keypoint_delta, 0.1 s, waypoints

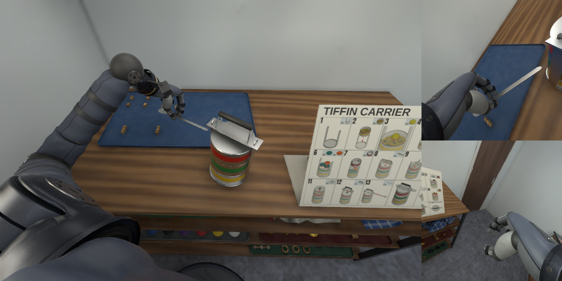R 555 219 -215, 19 94 30, 85 -30 43, 26, tips 15 26 124, 24 67 125, 6 67 125, -10 40 66, -21 39 59. L -120 408 476, 2 100 -4, -57 -2 -82, 5, tips 15 -38 124, 24 -57 125, 7 -57 125, -10 -43 56, -22 -42 50. Head 30 49. Camera 542, 0 75 66, 100 0 0

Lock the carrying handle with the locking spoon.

R500500500500500500500500500t500500500i500499500m500500501r500500500l500500500 L500441488504502512499500504t501492498i499505498m500504498r500501500l501501501 E501499
